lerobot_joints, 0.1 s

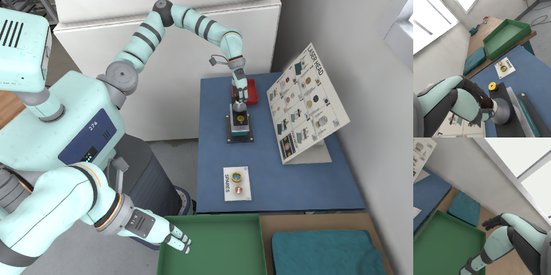R joints 118 71 -77 117 -126 99 -136, 480 -138 351, 0 0 -100, 100 0 0, 81, tips 13 -10 103, 18 89 104, 3 90 105. L joints 61 109 -62 105 -63 56 120, 447 412 203, 0 -1 -100, -70 71 0, 21, tips 13 -22 104, 17 -56 106, 3 -55 105. Torso joints 225. Base. Camera 636 -160 801, -32 48 -82, 91 41 -11
{"right_j1.pos": 118.0, "right_j2.pos": 70.6, "right_j3.pos": -77.3, "right_j4.pos": 117.0, "right_j5.pos": -125.5, "right_j6.pos": 98.8, "right_j7.pos": -136.0, "right_grip.pos": 100, "right_thumb_x.pos": 12.6, "right_thumb_y.pos": -10.3, "right_thumb_z.pos": 103.3, "right_index_x.pos": 17.8, "right_index_y.pos": 89.0, "right_index_z.pos": 104.3, "right_middle_x.pos": 3.4, "right_middle_y.pos": 89.6, "right_middle_z.pos": 105.3, "left_j1.pos": 61.3, "left_j2.pos": 109.1, "left_j3.pos": -61.8, "left_j4.pos": 104.8, "left_j5.pos": -62.7, "left_j6.pos": 56.1, "left_j7.pos": 119.7, "left_grip.pos": 26, "left_thumb_x.pos": 13.0, "left_thumb_y.pos": -22.1, "left_thumb_z.pos": 104.4, "left_index_x.pos": 17.4, "left_index_y.pos": -56.5, "left_index_z.pos": 105.8, "left_middle_x.pos": 3.4, "left_middle_y.pos": -55.4, "left_middle_z.pos": 105.2, "t1.pos": 225.4, "forward.pos": 0.0, "left.pos": 0.0, "turn_left.pos": 0.0}

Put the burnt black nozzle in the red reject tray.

{"right_j1.pos": 118.1, "right_j2.pos": 70.7, "right_j3.pos": -77.3, "right_j4.pos": 117.1, "right_j5.pos": -125.5, "right_j6.pos": 98.8, "right_j7.pos": -135.9, "right_grip.pos": 100, "right_thumb_x.pos": 12.6, "right_thumb_y.pos": -10.3, "right_thumb_z.pos": 103.3, "right_index_x.pos": 17.8, "right_index_y.pos": 89.0, "right_index_z.pos": 104.3, "right_middle_x.pos": 3.4, "right_middle_y.pos": 89.6, "right_middle_z.pos": 105.3, "left_j1.pos": 61.6, "left_j2.pos": 109.4, "left_j3.pos": -61.5, "left_j4.pos": 104.9, "left_j5.pos": -62.8, "left_j6.pos": 56.6, "left_j7.pos": 119.6, "left_grip.pos": 7, "left_thumb_x.pos": 14.9, "left_thumb_y.pos": -33.3, "left_thumb_z.pos": 101.3, "left_index_x.pos": 17.6, "left_index_y.pos": -48.3, "left_index_z.pos": 102.8, "left_middle_x.pos": 4.1, "left_middle_y.pos": -51.9, "left_middle_z.pos": 104.1, "t1.pos": 225.4, "forward.pos": -0.1, "left.pos": 0.0, "turn_left.pos": 0.0}
